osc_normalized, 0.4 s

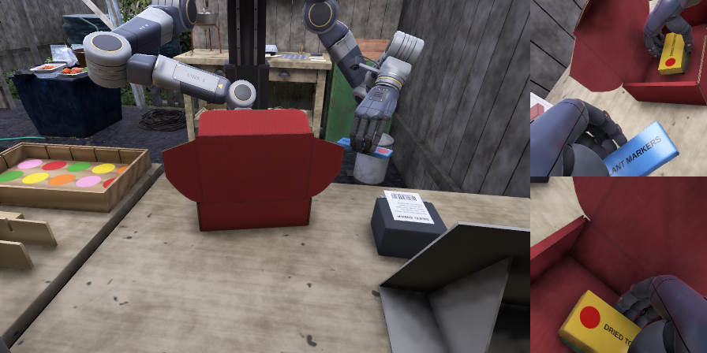R 459 -8 41, 0 0 -100, 100 9 0, 50, tips 15 16 124, 21 80 125, 4 80 125, -13 80 122, -28 78 109. L 423 259 154, 0 0 -100, -71 70 0, 37, tips 15 -18 124, 21 -70 125, 4 -70 126, -12 -69 121, -28 -90 109. Base. Camera 1084 -46 445, -87 9 -49, 9 100 2

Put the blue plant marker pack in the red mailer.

[0.000, 0.000, 0.000, 0.000, 0.000, 0.000, -0.02, -0.004, -0.049, 0.002, 0.000, 0.021, -0.004, 0.000, 0.012, 0.000, -0.001, 0.017, 0.001, 0.000, 0.000, 0.000, 0.000, 0.000, 0.000, 0.000, 0.000, 0.000, 0.55, 0.005, 0.000, 0.006, 0.000, 0.000, 0.000, 0.000, 0.000, 0.000, 0.000, 0.000, 0.000, 0.000, 0.000, 0.000, 0.000, 0.000, 0.000]
